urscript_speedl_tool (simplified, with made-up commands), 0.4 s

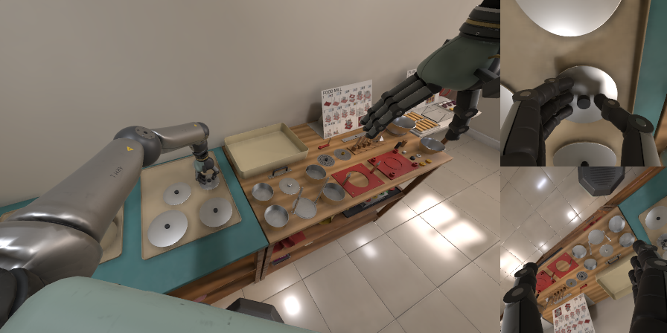R 310 205 285, 0 100 0, -98 0 18, 126, tips 0 -75 145, 23 74 147, 0 74 147, -23 74 147. L -216 723 576, 1 100 -1, 97 -1 22, 28, tips 0 24 145, 23 -22 146, 0 -22 146, -23 -22 146. Base. Camera 753, 0 74 67, 100 0 0

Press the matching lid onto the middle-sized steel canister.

right: speedl(in_tool([0.001, -0.001, 0.000, 0.00, 0.00, 0.00]), a=5)
right: rq_move(0)
right: set_thumb([0.000, 0.000, 0.000])
right: set_index([0.000, 0.000, 0.000])
right: set_middle([0.000, 0.000, 0.000])
right: set_ring([0.000, 0.000, 0.000])
left: speedl(in_tool([-0.001, 0.000, 0.006, 0.00, 0.00, 0.00]), a=5)
left: rq_move(215)
left: set_thumb([0.000, -0.010, 0.000])
left: set_index([0.000, 0.011, -0.001])
left: set_middle([0.000, 0.011, 0.000])
left: set_ring([0.000, 0.011, 0.000])
set_base([0.000, 0.000, 0.000])
